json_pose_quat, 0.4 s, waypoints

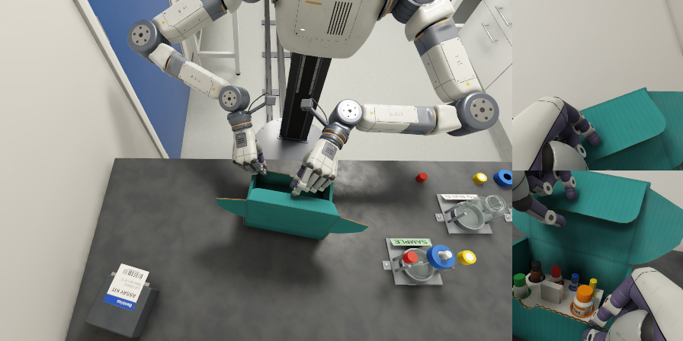R 508 -101 899, 18 50 -85, 98 -1 21, 0, tips 16 40 124, 17 51 126, 6 45 63, -10 43 56, -22 42 51. L 593 -14 1003, 57 -43 -70, -77 1 -63, 17, tips 15 -27 125, 14 -73 123, 6 -44 73, -10 -41 64, -22 -40 59. Base. Camera 892 -65 1638, -46 -7 -89, -18 98 1
{"right": {"position": [0.508, -0.101, 0.899], "rotation": [0.108, -0.662, -0.697, -0.254], "gripper": 0.000, "thumb": [0.016, 0.040, 0.124], "index": [0.017, 0.051, 0.126], "middle": [0.006, 0.045, 0.063], "ring": [-0.010, 0.043, 0.056], "little": [-0.022, 0.042, 0.051]}, "left": {"position": [0.593, -0.014, 1.003], "rotation": [0.085, -0.595, 0.704, -0.377], "gripper": 0.017, "thumb": [0.015, -0.027, 0.125], "index": [0.014, -0.073, 0.123], "middle": [0.006, -0.044, 0.073], "ring": [-0.010, -0.041, 0.064], "little": [-0.022, -0.040, 0.059]}, "base": [0.000, 0.000, 0.000]}

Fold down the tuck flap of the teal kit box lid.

{"right": {"rotation": [0.108, -0.660, -0.700, -0.251], "thumb": [0.019, 0.065, 0.112], "index": [0.023, 0.022, 0.110]}, "left": {"position": [0.539, -0.012, 1.012], "rotation": [0.082, -0.598, 0.705, -0.371], "gripper": 0.012, "thumb": [0.015, -0.026, 0.124], "index": [0.015, -0.065, 0.125], "middle": [0.006, -0.044, 0.074], "ring": [-0.010, -0.040, 0.066], "little": [-0.022, -0.039, 0.059]}, "base": [-0.001, 0.000, 0.000]}
